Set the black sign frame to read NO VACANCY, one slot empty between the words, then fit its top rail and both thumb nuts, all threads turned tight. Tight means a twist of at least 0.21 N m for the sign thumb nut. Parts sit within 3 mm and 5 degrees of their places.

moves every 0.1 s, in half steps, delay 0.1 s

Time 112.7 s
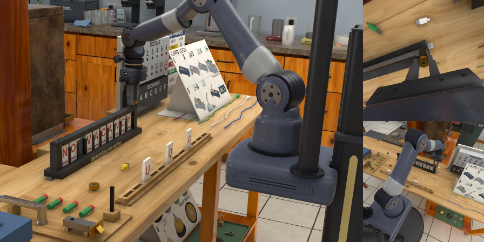C517 R463622715500600500543500590025e522525668

R502502500500500500510
hold
hold
hold
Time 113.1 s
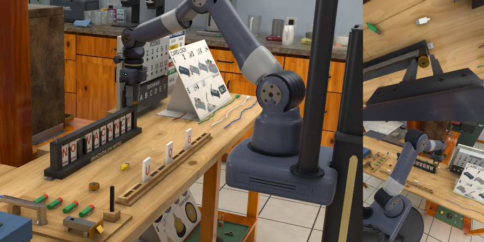C517 R463623715500600500543500590035e521525668

R502498500500492500500
R502498500500454500500
R502498498500414500500
R502498498500396500500
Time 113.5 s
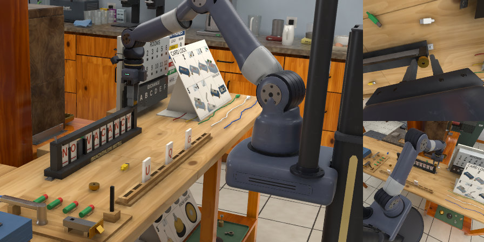C517 R463623714500600500511500599035e521525668

R502498500498390502500
R502498500498390502500
R502498500500390500500
R502498500502390500500
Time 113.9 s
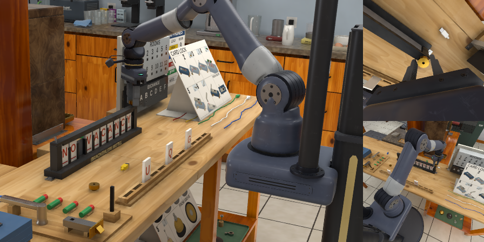C517 R463622714500600500433500575035e522525668

R502498500500390500500
R502498500500390500500
R502498500500390500500
R502498500500390500500
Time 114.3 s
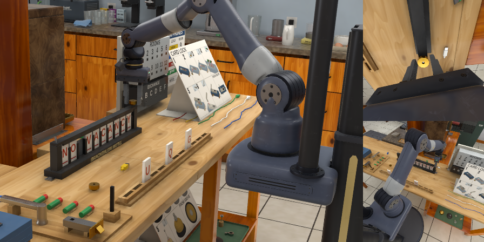C517 R463622715500600500400500501035e521525668

R502498500498390500500
R502498500498390500500
R502498500500392502500
R502498498500392502500
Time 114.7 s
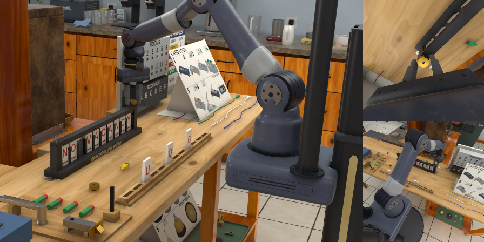C517 R463622715500600500432500427035e522525668

R502498498500390500500
R502500500500390500500
R502500500500390500500
R502498500500390500500
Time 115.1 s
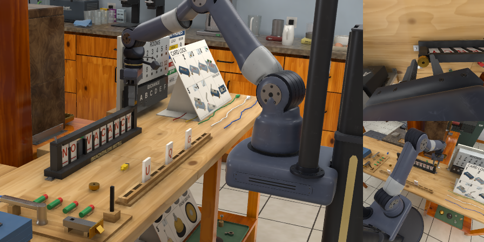C517 R463622714500600500509500400035e522525668

R502498500500390502500
R502498500500390502500
R502498500500390500500
R502498500500390500500
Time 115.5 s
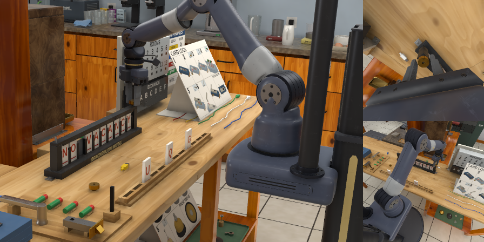C517 R463622715500600500580500440035e522525668

R502498500500390502500
R502498500500390502500
R502498500500392500500
R502498500500390500500
